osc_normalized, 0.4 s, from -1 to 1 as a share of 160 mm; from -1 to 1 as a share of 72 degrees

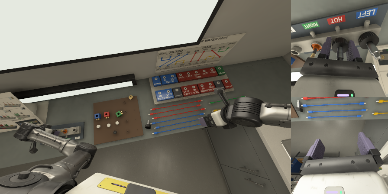R 370 -269 331, 7 5 -100, 52 -85 -1, 94. L 126 627 62, 0 0 -100, 3 100 0, 44. Base. Head 12 69. Camera 215 12 836, 36 8 -93, 21 -98 0

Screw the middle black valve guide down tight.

[0.000, 0.000, 0.000, 0.000, 0.000, 0.000, -1.00, -0.005, -0.003, 0.004, 0.002, -0.001, -0.095, 0.31, 0.000, 0.000, 0.000, 0.000, 0.000]
